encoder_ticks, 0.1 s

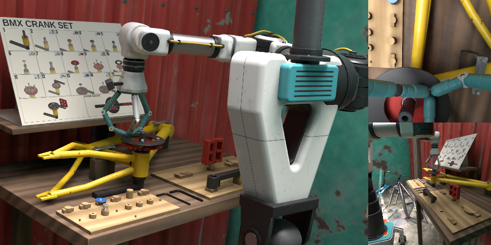R joints 96 24 -89 103 92 -92 97, 573 -5 125, 0 0 -100, 95 -30 0, 4, tips 0 -7 166, 8 5 167, -8 4 167. Torso joints 307. Base. Camera -675 800 531, 76 -61 -22, -60 -79 11
3141,2324,1036,3223,3095,1004,3148,4,0,-7,166,8,5,167,-8,4,167,307,0,0,2048

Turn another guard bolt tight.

3135,2325,1043,3223,3091,999,2785,10,0,-11,166,11,7,167,-10,6,167,307,0,0,2048
